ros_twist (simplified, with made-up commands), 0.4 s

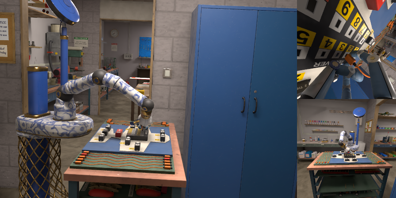R 574 117 76, -31 59 -75, -26 70 66, 33, tips 0 29 102, 19 11 147, -20 11 147. Base. Camera 1224 -1565 555, -34 93 -15, 93 35 4

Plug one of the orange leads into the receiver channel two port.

twist: {linear: {x: 0.000, y: 0.001, z: 0.030}, angular: {x: 0.00, y: 0.00, z: 0.00}}
gripper: {position: 0.033}
thumb: {thumb_x: 0.000, thumb_y: 0.000, thumb_z: 0.000}
index: {index_x: 0.000, index_y: 0.000, index_z: 0.000}
middle: {middle_x: 0.000, middle_y: 0.000, middle_z: 0.000}
cmd_vel: {linear: {x: 0.000, y: 0.000}, angular: {z: 0.000}}
